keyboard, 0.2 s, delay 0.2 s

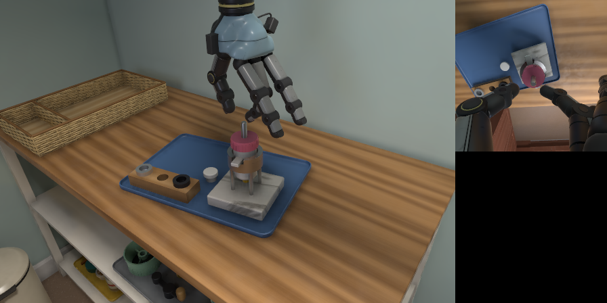R 7 282 611, -1 100 1, 67 1 -74, 36, tips 0 -33 175, 30 117 163, 0 26 176, -30 117 163. Base. Camera 504, -3 53 85, 100 6 0

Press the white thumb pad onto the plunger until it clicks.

> a17 f12 w16 q19 z13
